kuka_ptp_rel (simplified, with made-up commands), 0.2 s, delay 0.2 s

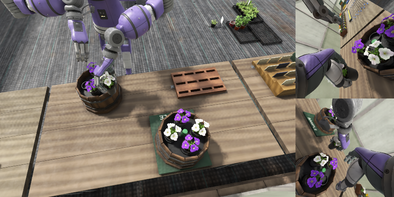R joints 108 19 -82 109 55 -94 49, 478 17 346, 18 -32 -93, 87 49 0, 77, tips 15 1 124, 21 93 125, 4 92 125, -13 93 122. L joints 111 44 -105 94 73 -42 -2, 589 143 252, 31 22 -93, -58 81 0, 48, tips 15 -14 125, 21 -76 125, 3 -78 126, -13 -73 121. Torso joints 510. Base. Camera 1009 378 838, -51 -6 -86, -6 100 -3

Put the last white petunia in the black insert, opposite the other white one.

R: PTP_REL {A1 1.35, A2 6.63, A3 3.01, A4 2.04, A5 3.51, A6 0.04, A7 -4.78}
R: GRIP(76.8)
L: PTP_REL {A1 2.96, A2 -6.72, A3 0.85, A4 1.96, A5 -2.94, A6 -10.19, A7 15.39}
L: GRIP(32.7)
